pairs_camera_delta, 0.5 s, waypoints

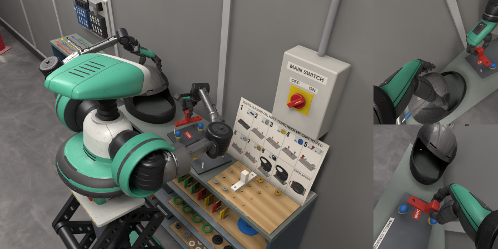R 8 -54 1591, 2 79 61, -39 -56 73, 21, tips 16 29 124, 24 65 125, 7 65 124, -10 42 56, -22 41 51. L -182 -256 1585, -1 78 62, -86 31 -41, 96, tips 15 12 123, 21 -106 124, 4 -106 125, -13 -107 122, -28 -104 102. Base. Camera 1095, 0 -78 -62

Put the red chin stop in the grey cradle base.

R: position x=-20 y=+5 z=+46 rotation rx=+0.4 ry=-4.9 rz=-3.7 grip=-15 thumb thumb_x=+2 thumb_y=+21 thumb_z=-7 index index_x=-1 index_y=-10 index_z=-4 middle middle_x=-1 middle_y=-9 middle_z=-3 ring ring_x=+0 ring_y=+0 ring_z=+0 little little_x=+1 little_y=+0 little_z=+1 | L: position x=+0 y=+0 z=+0 rotation rx=+0.0 ry=+0.0 rz=+0.0
